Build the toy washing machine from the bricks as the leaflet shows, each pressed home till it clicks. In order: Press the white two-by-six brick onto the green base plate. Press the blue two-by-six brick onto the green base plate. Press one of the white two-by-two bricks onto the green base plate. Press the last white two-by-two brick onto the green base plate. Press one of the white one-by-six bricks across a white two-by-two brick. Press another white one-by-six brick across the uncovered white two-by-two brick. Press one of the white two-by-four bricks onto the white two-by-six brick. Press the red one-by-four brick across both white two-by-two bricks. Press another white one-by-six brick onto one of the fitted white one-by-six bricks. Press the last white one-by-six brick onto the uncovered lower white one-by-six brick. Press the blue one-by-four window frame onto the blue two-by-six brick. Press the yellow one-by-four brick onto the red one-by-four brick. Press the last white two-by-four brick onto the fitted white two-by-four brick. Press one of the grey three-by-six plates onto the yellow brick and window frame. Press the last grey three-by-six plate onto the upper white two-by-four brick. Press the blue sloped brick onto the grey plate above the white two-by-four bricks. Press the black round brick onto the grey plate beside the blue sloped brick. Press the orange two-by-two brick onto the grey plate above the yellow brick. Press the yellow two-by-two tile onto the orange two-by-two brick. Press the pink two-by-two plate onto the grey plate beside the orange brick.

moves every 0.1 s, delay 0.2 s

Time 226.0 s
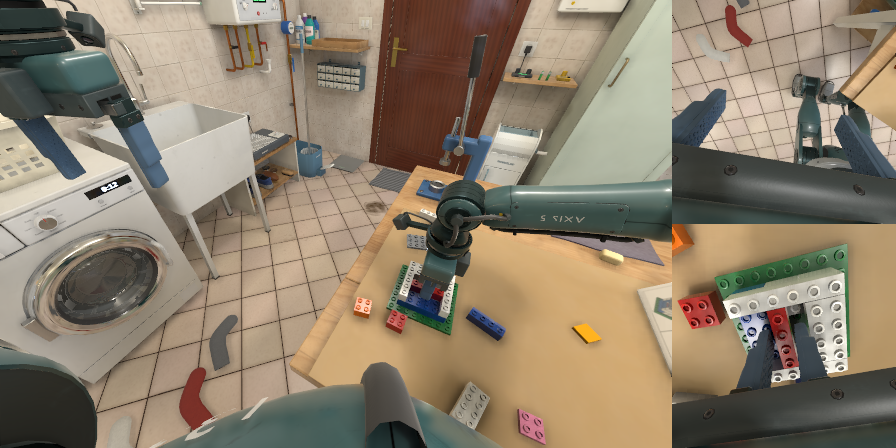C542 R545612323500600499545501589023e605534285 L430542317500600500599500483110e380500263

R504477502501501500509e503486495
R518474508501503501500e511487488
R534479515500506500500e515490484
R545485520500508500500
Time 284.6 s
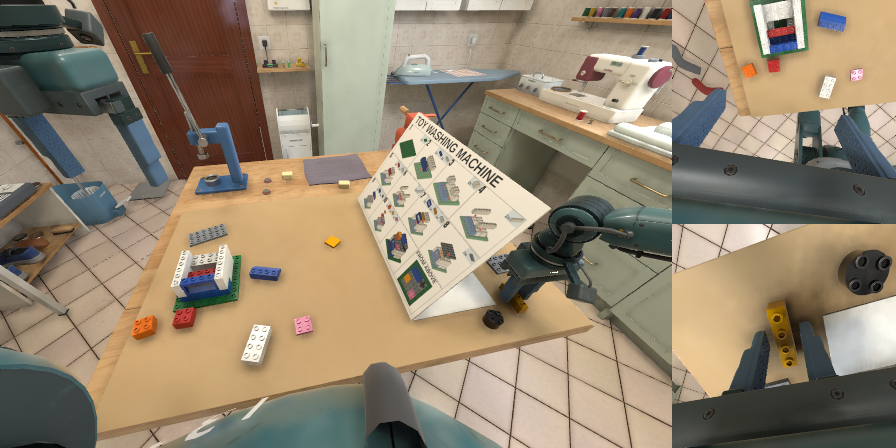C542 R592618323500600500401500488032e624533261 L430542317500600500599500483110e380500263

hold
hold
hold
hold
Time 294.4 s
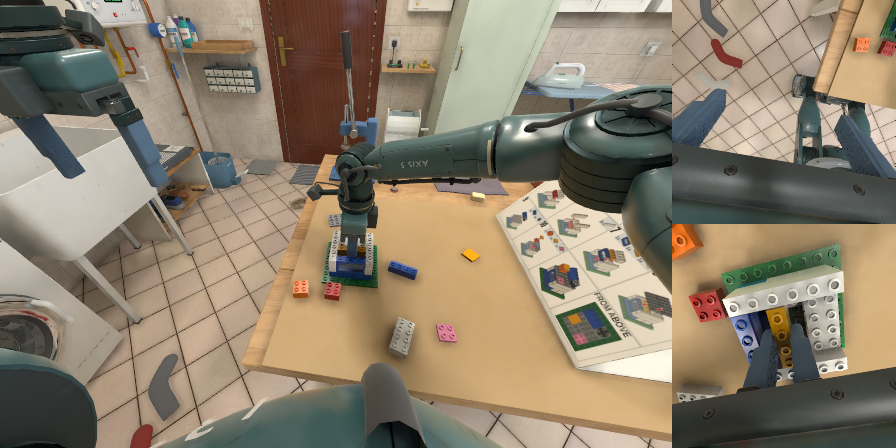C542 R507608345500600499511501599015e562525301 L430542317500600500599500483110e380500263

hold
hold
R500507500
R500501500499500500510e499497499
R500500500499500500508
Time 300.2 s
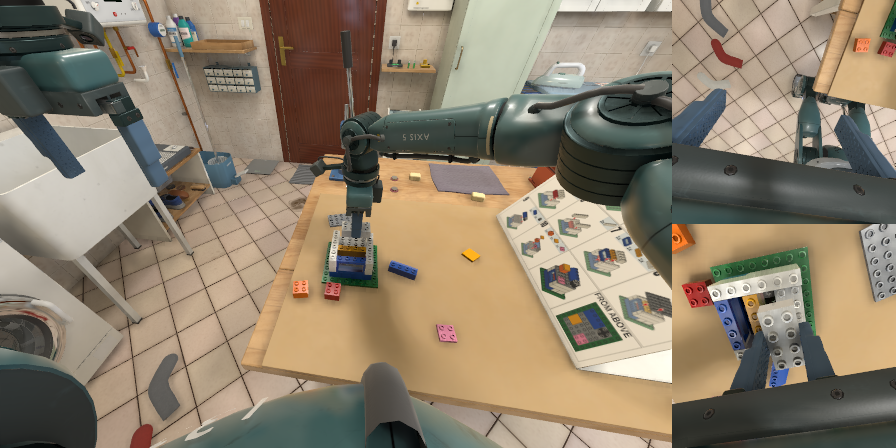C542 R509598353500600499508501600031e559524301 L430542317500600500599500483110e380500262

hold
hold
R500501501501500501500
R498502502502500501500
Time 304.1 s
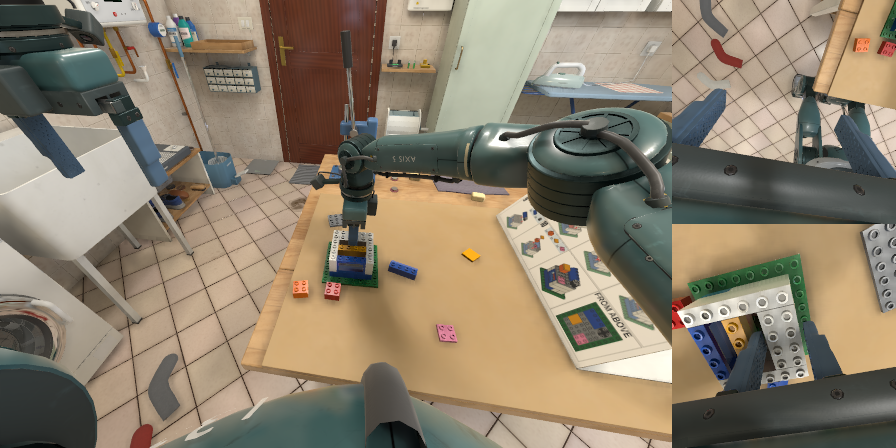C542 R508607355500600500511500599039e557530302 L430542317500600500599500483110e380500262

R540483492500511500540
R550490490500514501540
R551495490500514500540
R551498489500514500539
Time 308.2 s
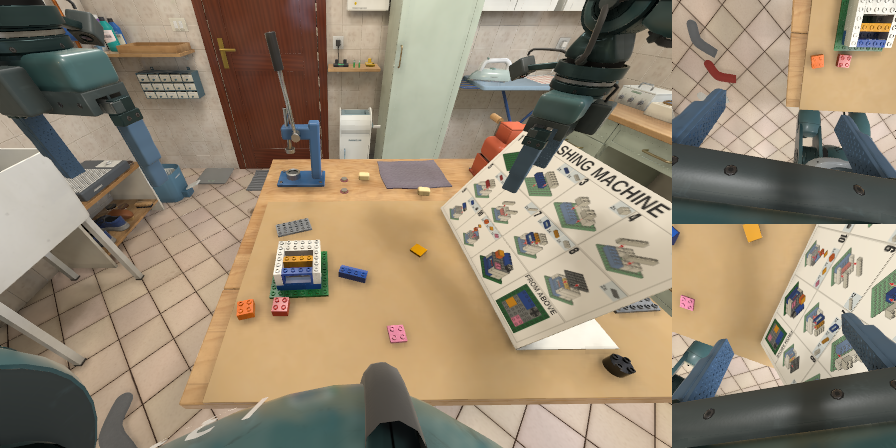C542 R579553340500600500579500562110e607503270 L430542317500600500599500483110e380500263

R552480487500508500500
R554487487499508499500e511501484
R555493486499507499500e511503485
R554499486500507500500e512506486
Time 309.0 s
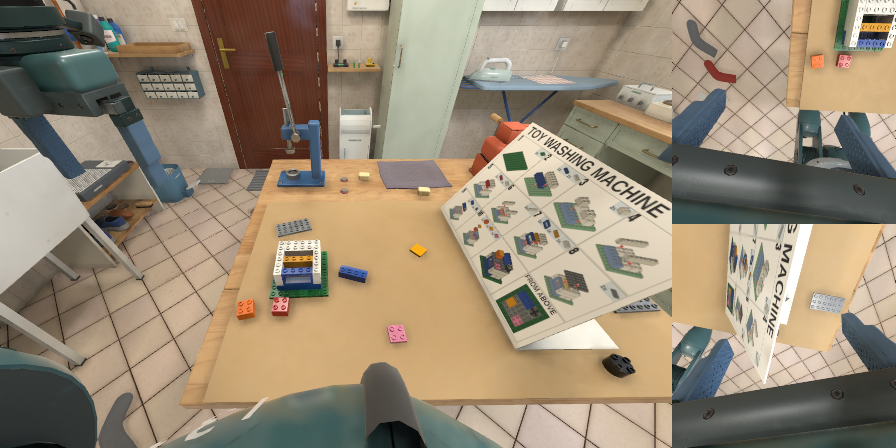C542 R621539330500600500590500543110e617505257 L430542317500600500599500483110e380500263

R543533489500507500500
R537541490500507500500
R530547492500507499500e513525494
R524551494500508499500e512526494
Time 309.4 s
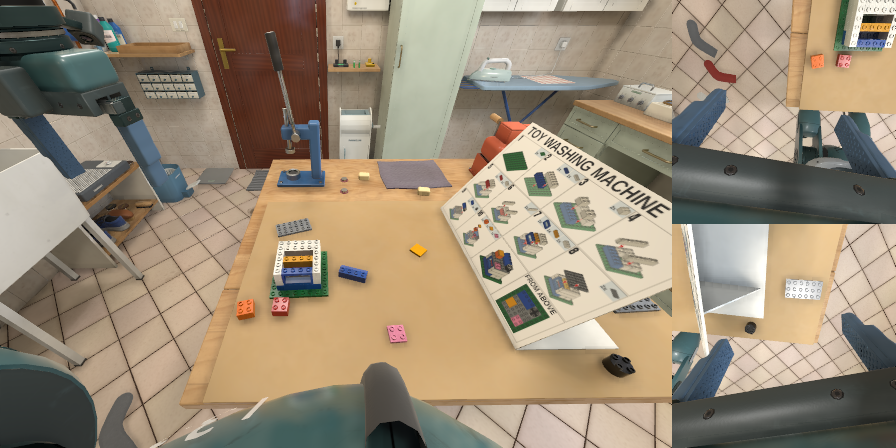C542 R642549324500600500594500534110e621511253 L430542317500600500599500483110e380500263

R516554496500508500500e511527495
R511555498500507500500e508525496
R507556499500507500500
R503556500500507500500
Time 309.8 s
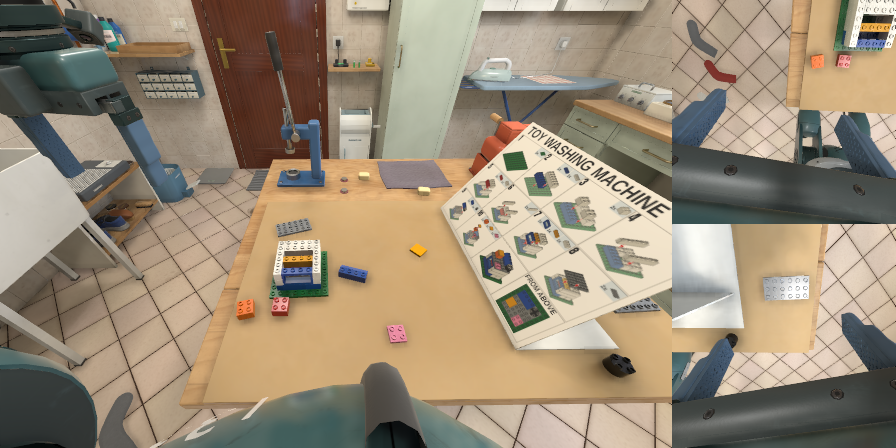C542 R653571321500600500597500523110e626522251 L430542317500600500599500483110e380500263

R501556500500507500500
R500555500500507500500
R500547500501507500500
R500536500501505500500
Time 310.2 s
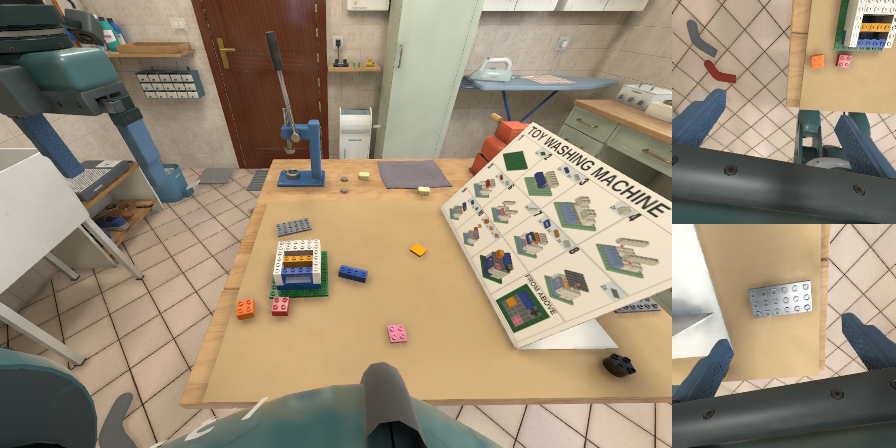C542 R654595321500600499599500513110e628530251 L430542317500600500599500483110e380500263

R500519500
R500506500
hold
hold
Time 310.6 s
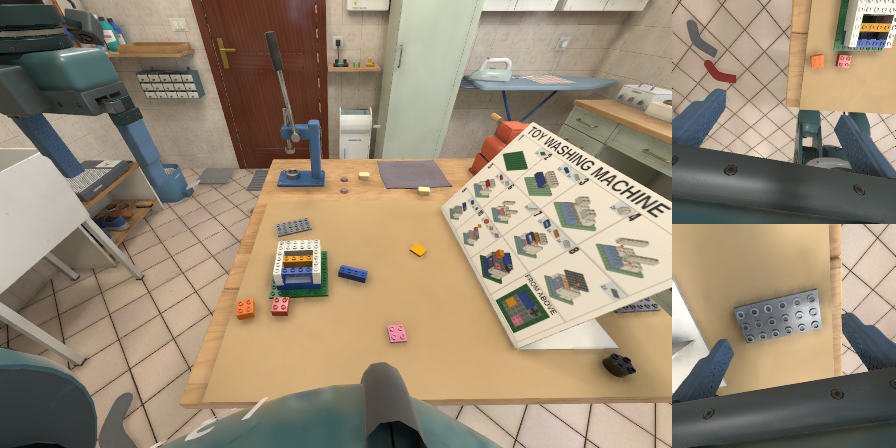C542 R654610321500600500600500506110e628536253 L430542317500600500599500483110e380500263

R500500500
hold
R497501502
R495503503
R496507502
R499510500
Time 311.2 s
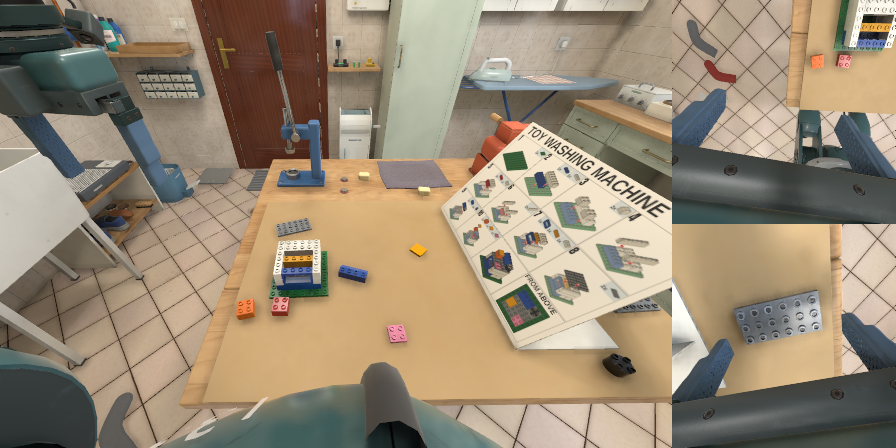C542 R654611321500600500600500506110e628536253 L430542317500600500599500483110e380500263

R500513500
R500514500
R500513500
R500510500
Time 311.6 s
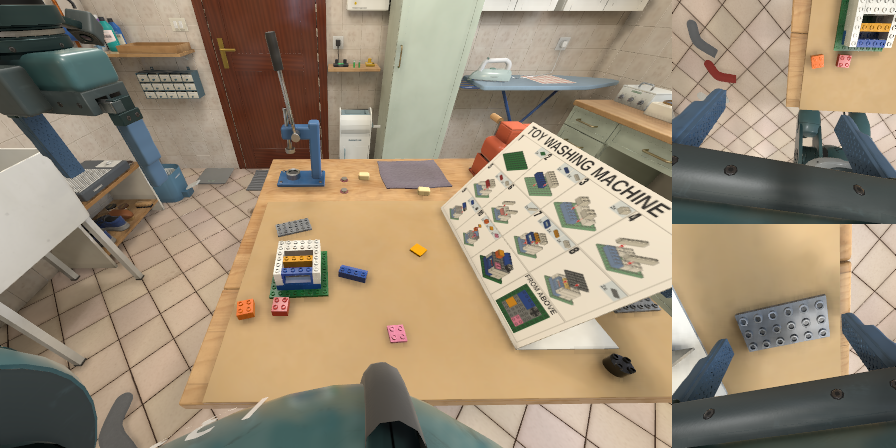C542 R653614322500600500600500506110e628537254 L430542317500600500599500483110e380500263

R500507500
R500504500
R500502500
hold
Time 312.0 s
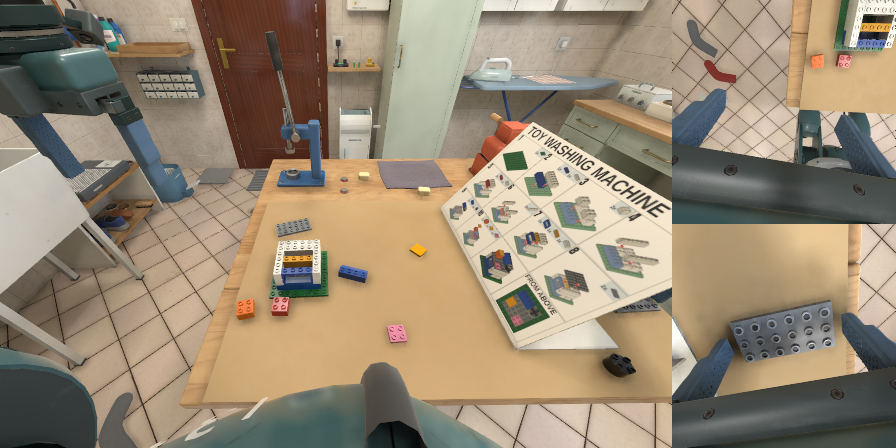C542 R653619322500600500600500506110e627539255 L430542317500600500599500483110e380500263

R500500500499500500460
R501500500499500500460
R500500500500500500460
R500500500500500500460
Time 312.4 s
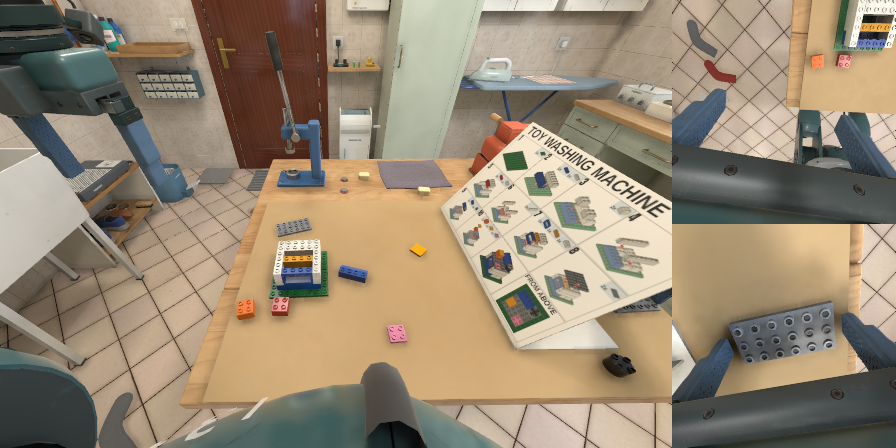C542 R653620322500600500600500506109e627540255 L430542317500600500599500483110e380500263

R500500500500500500490
R500500500500500500490
R500498500500500500490
R500487500
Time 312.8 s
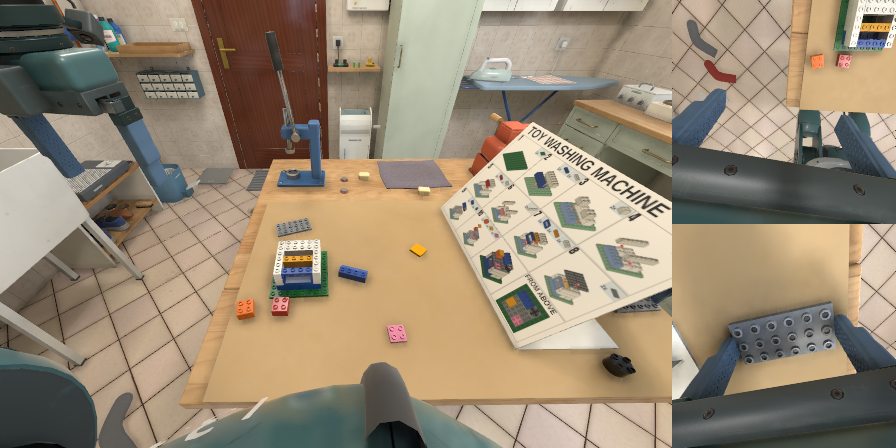C542 R653620322500600499600500506095e627540256 L430542317500600500599500483110e380500263

R500473500500501500500
R500459500e502483491
R500450500500501500500e501479491
R500446499500501500500
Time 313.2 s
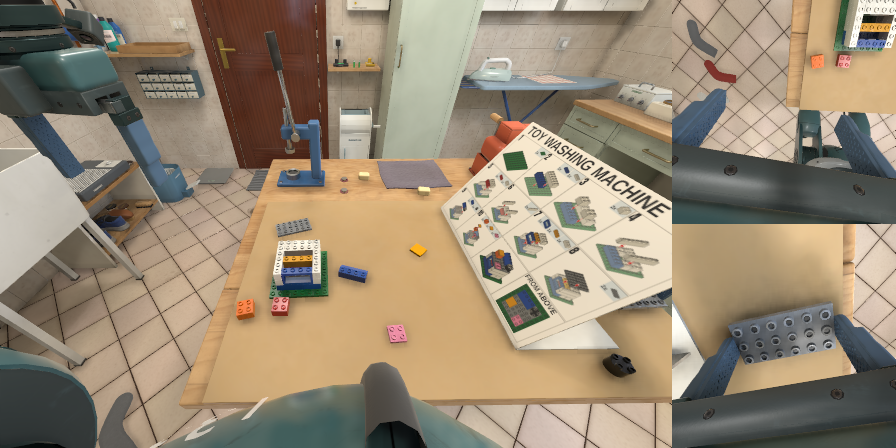C542 R653614322500600500600500506095e628537254 L430542317500600500599500483110e380500262

R499446500
R498446500500501500500
R498445500
R496446500499501500500
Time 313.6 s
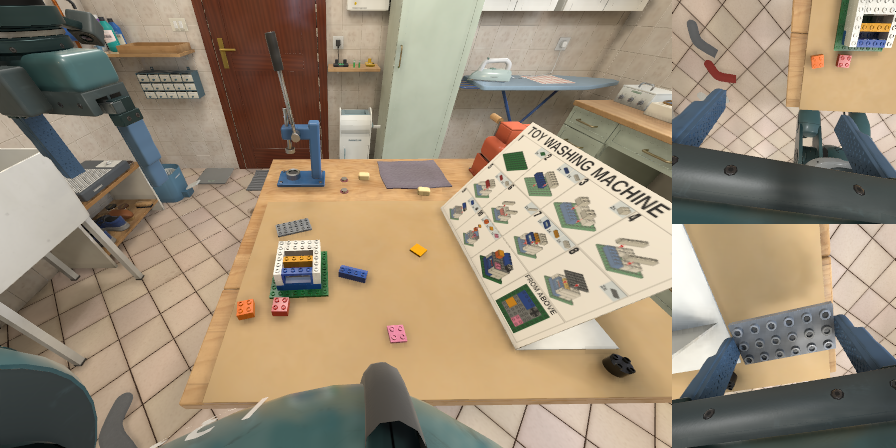C542 R653592322500600500600500504095e628530251 L430542317500600500599500483110e380500263

R494447500499501500500
R491447500e492478503
R487447499500501500500
R480450499
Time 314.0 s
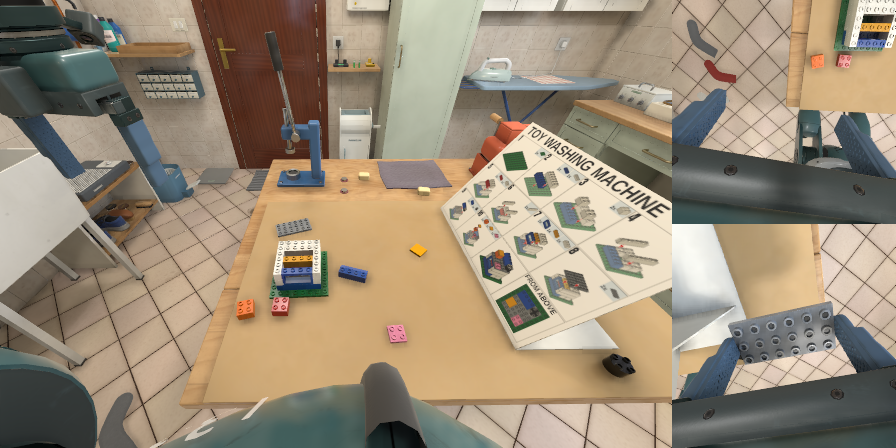C542 R652569322500600500600500503095e627522251 L430542317500600500599500483110e380500263

R474454499500501500500
R465462499500501500500
R456471498
R450484497500501501500
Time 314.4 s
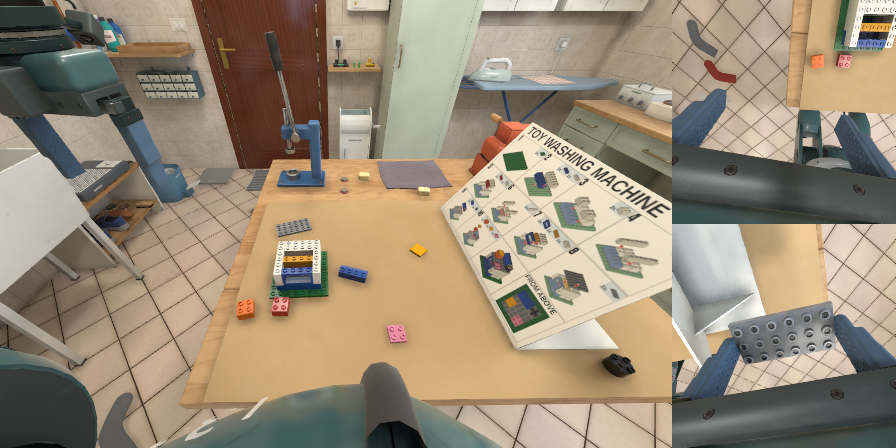C542 R644548321500600500600500501095e624514251 L430542317500600500599500483110e380500263

R447493497500501501500e499493493
R446499498e498493496
R445500498500501501500e497493499
R445501498
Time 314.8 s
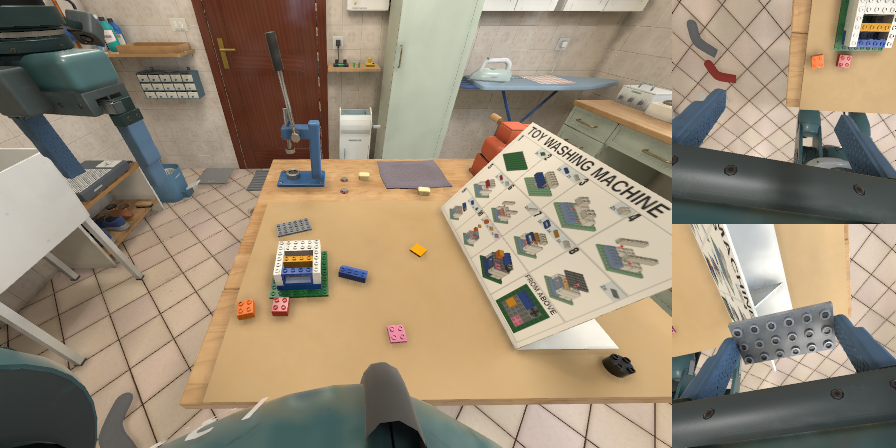C542 R624540320500600500600500500095e623510249 L430542317500600500599500483110e380500263

R445501497500501501500
R445500497
R445500498500501500500
R445502498500501500500e486485512
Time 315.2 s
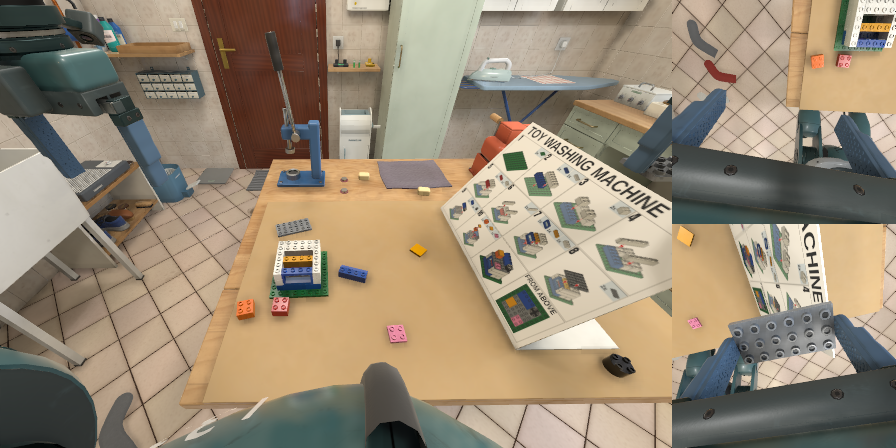C542 R601540319500600500600500498095e621507249 L430542317500600500599500483110e380500263

R446505498500501501500
R450514498500501501500
R455525498500501501500
R463537498
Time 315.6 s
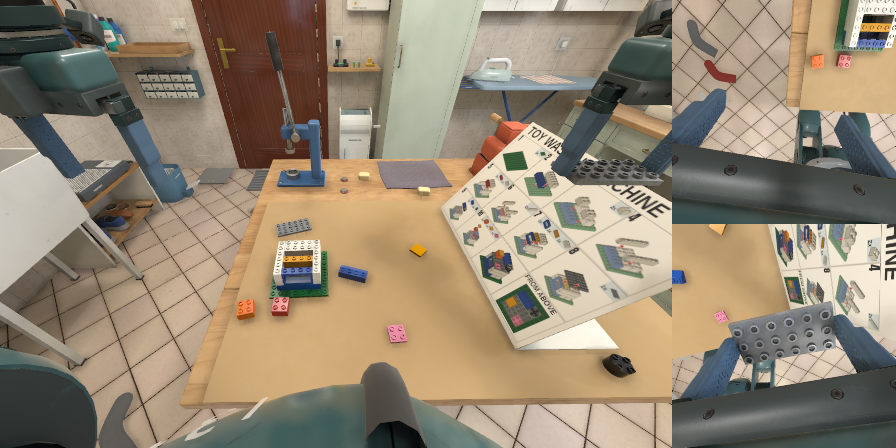C542 R578541318501600500600499497095e616502254 L430542317500600500599500483110e380500263

R471545499500501501500
R480550499e497508514
R485552500500501500500
R490553500
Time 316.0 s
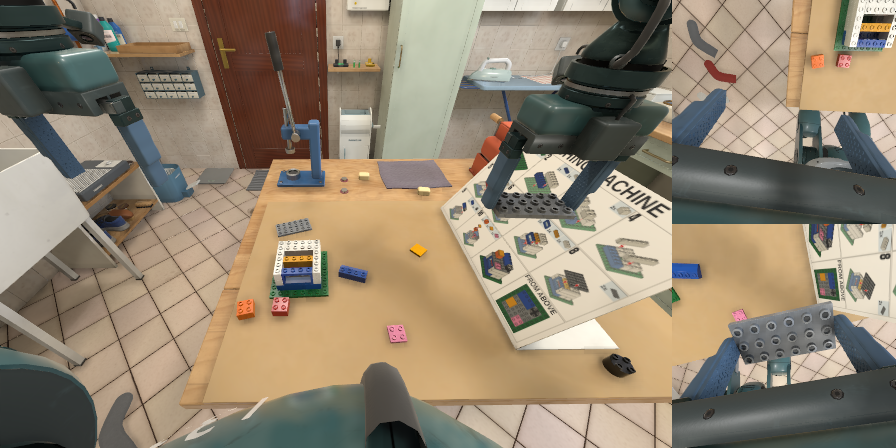C542 R561555317500600500600500495095e613502261 L430542317500600500599500483110e380500263

R493554500500501500500
R497554500
R498552500501501501500e499517512
R499544500
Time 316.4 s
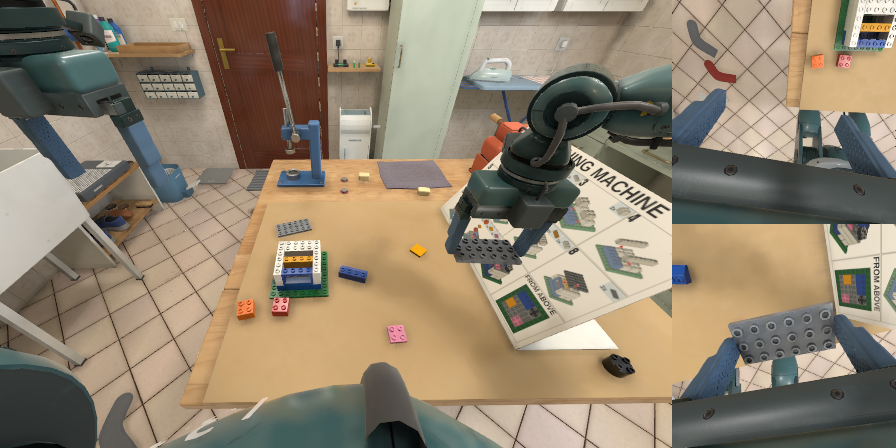C542 R557578316501600499600499494095e612508268 L430542317500600500599500483110e380500263

R499534500500501500500
R500519500
hold
hold
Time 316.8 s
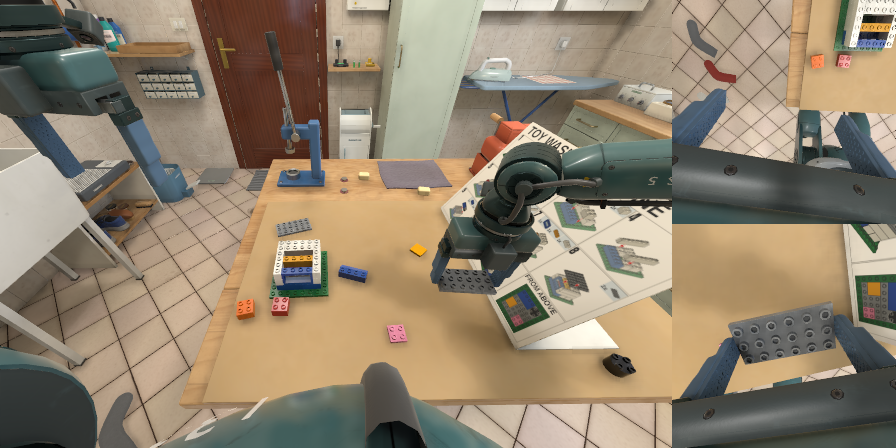C542 R556596316500600500600500493095e611515272 L430542317500600500599500483110e380500263

hold
hold
hold
B501502501
B502507505
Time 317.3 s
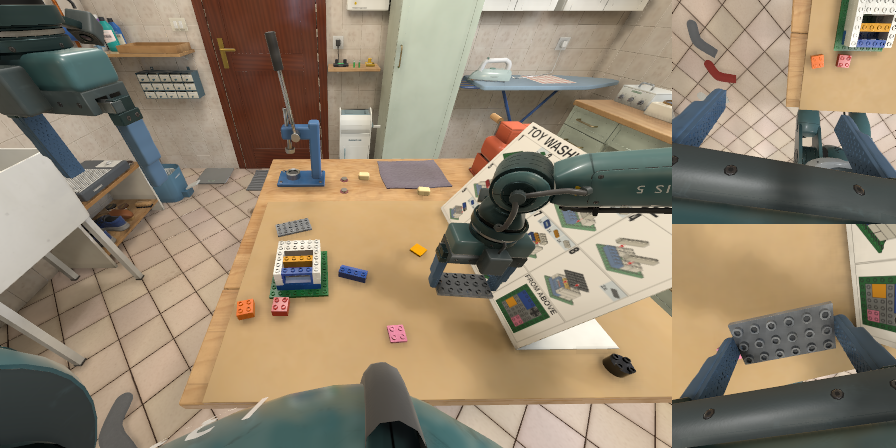C542 R556598316500600500600500492095e611515273 L430542317500600500599500483110e380500262

B505514510
B508521516
B511527520
B512531523
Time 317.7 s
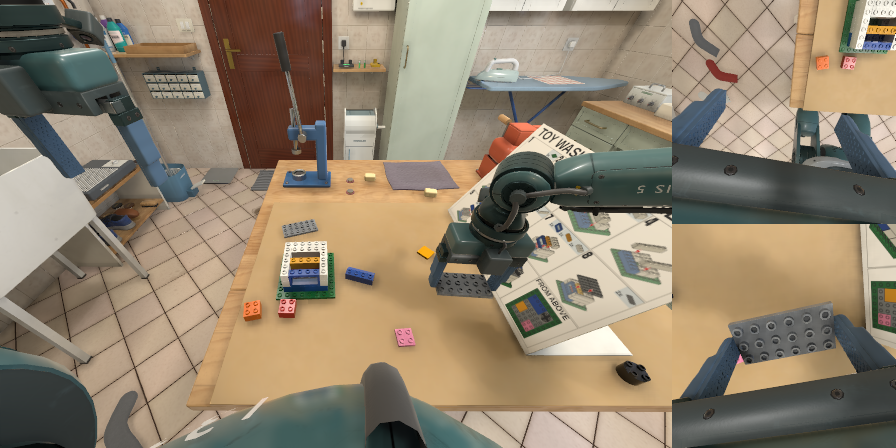C542 R556598316500600500600500492095e612515272 L430542317500600500599500483110e381500263

B513534525
B513534526
B513533525
B512531523
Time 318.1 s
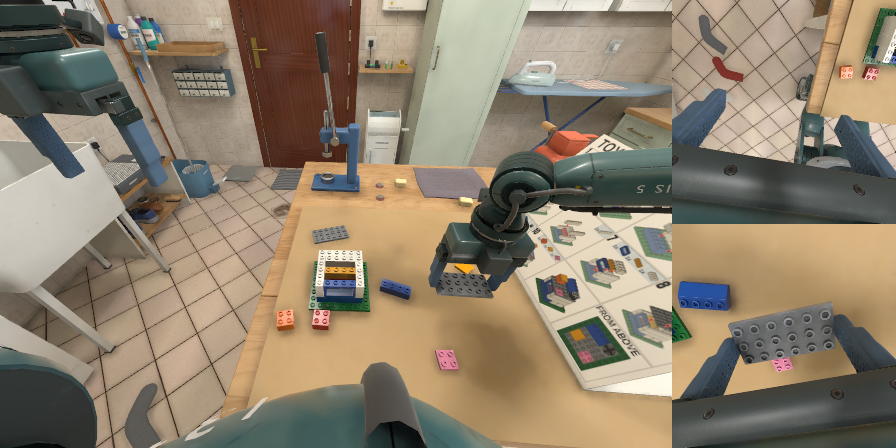C542 R556598316500600500600500492095e613515271 L430542317500600500599500483110e382500263

B511527519
B508521515
B505514511
B503507506
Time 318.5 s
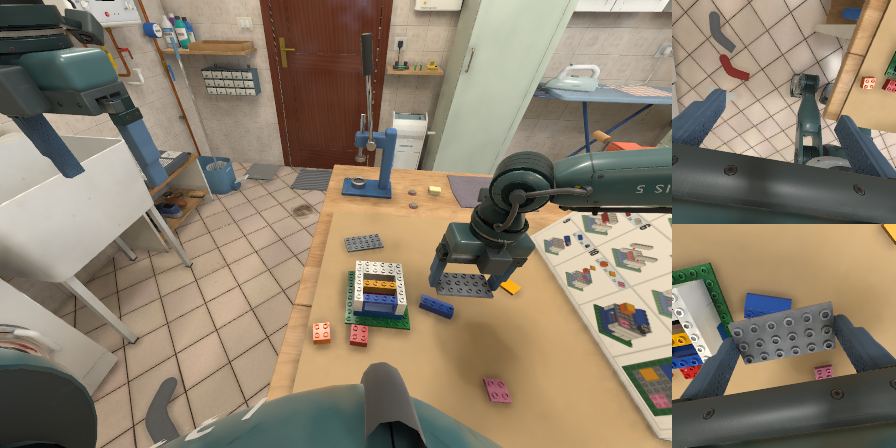C542 R556598316500600500600500492095e613515271 L430542317500600500599500483110e382500262

hold
hold
hold
hold
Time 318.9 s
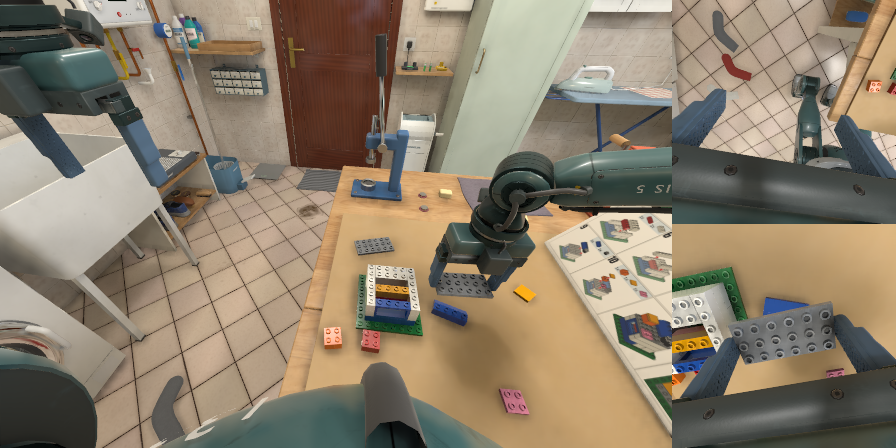C542 R556598316500600500600500492095e611515273 L430542317500600500599500483110e380500262

hold
hold
R489499499
R475498499500501500500
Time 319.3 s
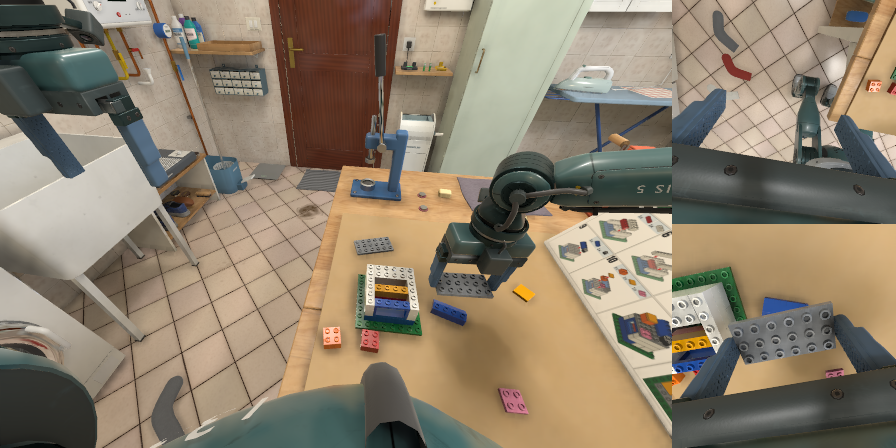C542 R556598316500600500600500492095e611515273 L430542317500600500599500483110e380500262

R461498498
R453498498500502500500
R450500498
R451502498500502501500e463495524
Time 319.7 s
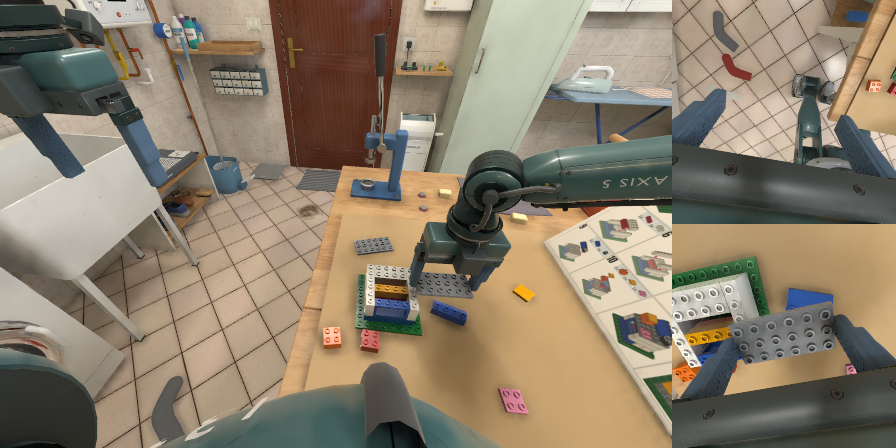C542 R544597316501600500600499491095e606514278 L430542317500600500599500483110e380500263

R461508498
R474511498500501500500
R487509499
hold
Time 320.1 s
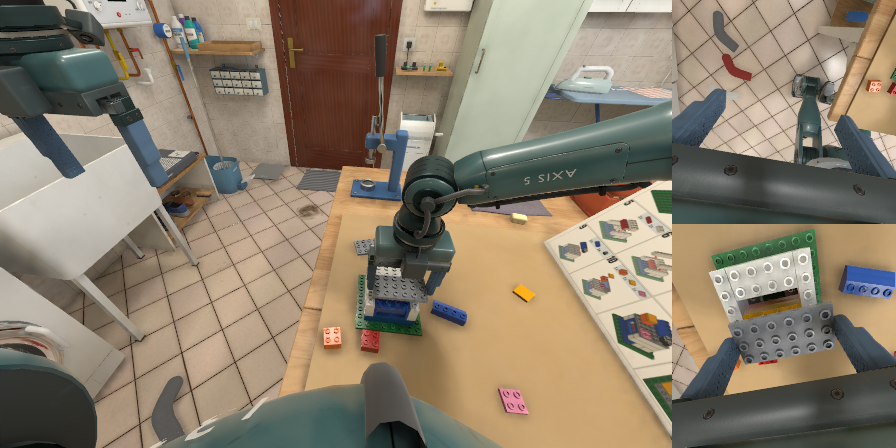C542 R526600315500600500599500489095e591513288 L430542317500600500599500483110e380500263

hold
hold
hold
R502501500
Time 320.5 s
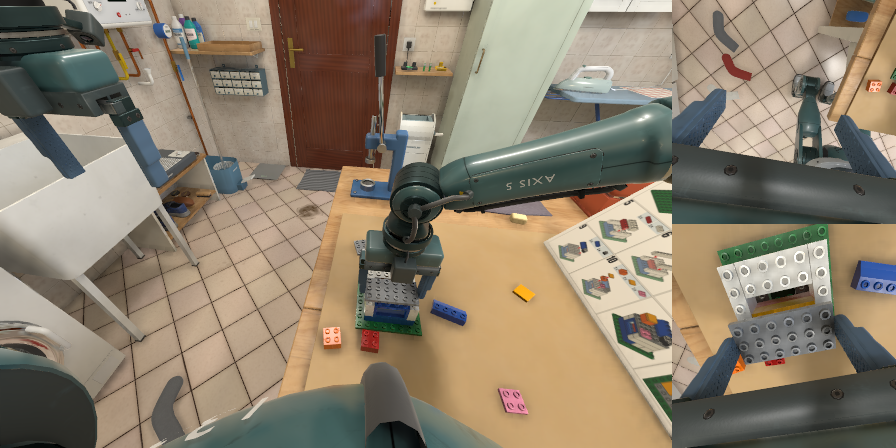C542 R524601315501600500599499489095e588514290 L430542317500600500599500483110e380500263

R503502500
R503503499
R501504499
R500504500
R500504500
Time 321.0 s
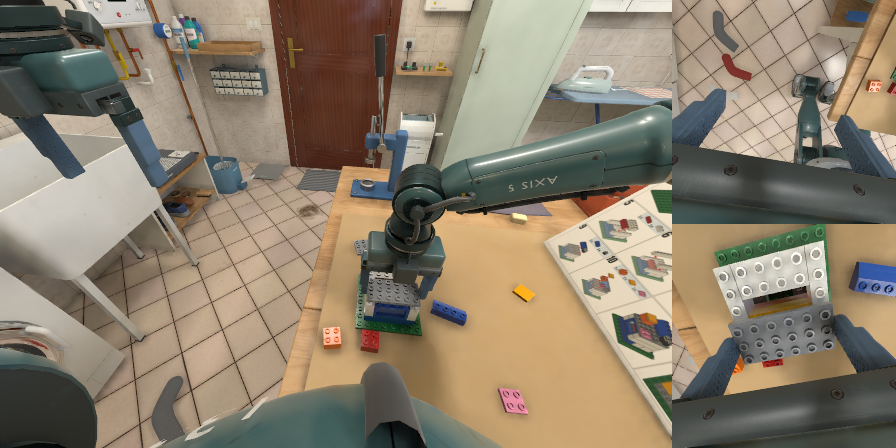C542 R525602314501600500599499489095e588514290 L430542317500600500599500483110e380500263

R500506500
R500508500
R500509500
hold
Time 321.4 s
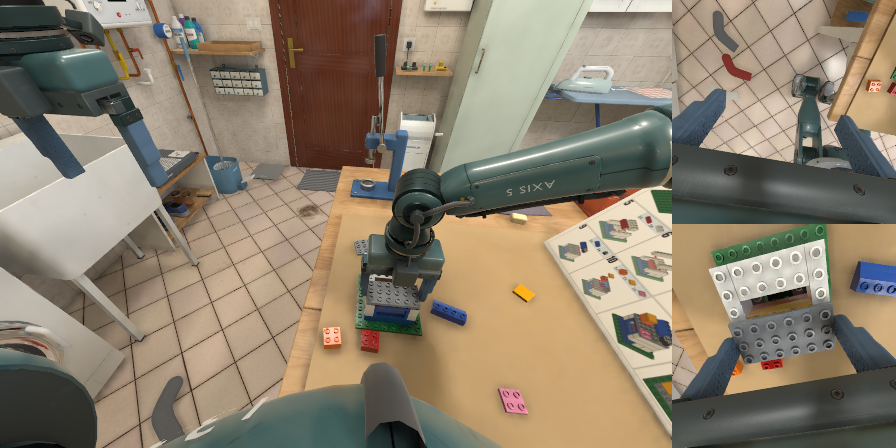C542 R525603315501600500599499488095e588515291 L430542317500600500599500483110e380500263

hold
R500504500
R500500500500500500510
R500500500500500500508
R500499500
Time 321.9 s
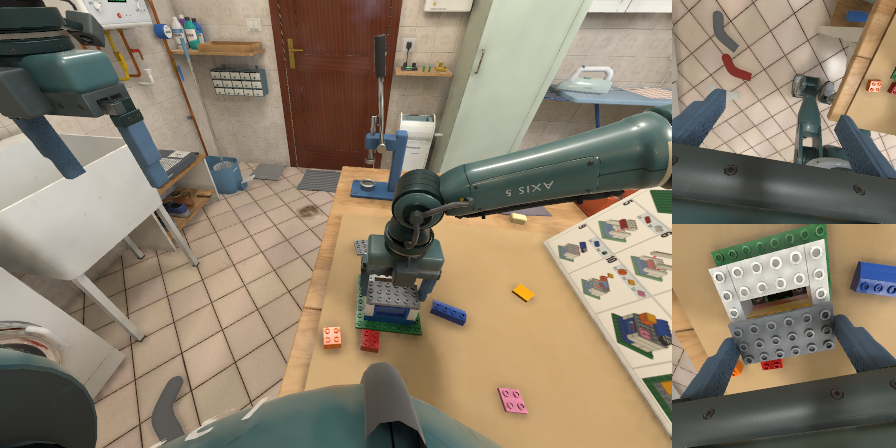C542 R525603315501600500599499488095e588515291 L430542317500600500599500483110e380500263

hold
R500498500
R500494500
R500491500
